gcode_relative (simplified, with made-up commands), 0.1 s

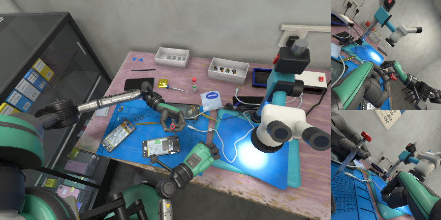R 514 85 48, 61 10 -79, 76 24 61, 0, tips 13 40 123, 21 48 125, 4 50 125, -12 51 122, -28 53 109. L 432 185 96, -43 -89 -14, -90 43 1, 0, tips 18 -37 106, 19 -54 107, 6 -46 62, -10 -43 56, -22 -42 51. Camera 362 -77 694, 13 52 -84, 88 -45 -15

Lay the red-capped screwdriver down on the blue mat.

T1 G91 G1 X0.0 Y0.0 Z0.0 A0.0 B0.0 C0.0 S0.2
T2 G91 G1 X-1.2 Y0.4 Z-0.6 A-0.1 B0.1 C-3.7 S0.6
